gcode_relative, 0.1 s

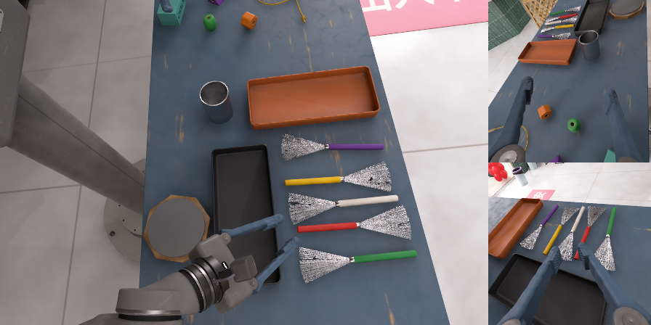R 536 -358 926, 73 38 -57, 40 -91 -9, 30. L 423 228 965, 38 -74 -56, -89 -13 -44, 124. Camera 518 -441 1484, -5 38 -93, 98 -14 -11

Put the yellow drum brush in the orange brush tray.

T1 G91 G1 X9.8 Y10.8 Z-2.1 A-0.9 B2.0 C-2.8 S28.1
